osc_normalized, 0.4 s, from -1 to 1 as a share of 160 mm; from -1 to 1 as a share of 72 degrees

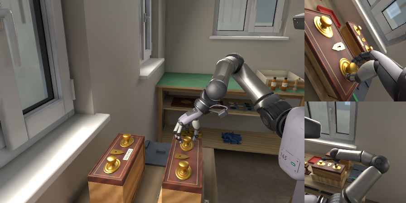R 440 -123 199, -1 1 -100, 100 -7 -1, 36, tips 13 15 105, 20 63 105, 5 63 105, -8 34 54. Base. Camera 676 578 603, -14 -93 -34, -99 15 0

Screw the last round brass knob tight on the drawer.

[0.000, 0.000, 0.002, 0.001, 0.005, 0.603, 0.38, -0.001, 0.037, 0.000, 0.000, -0.033, 0.000, 0.000, -0.027, 0.000, 0.000, 0.000, 0.000, 0.000, 0.000, 0.000]
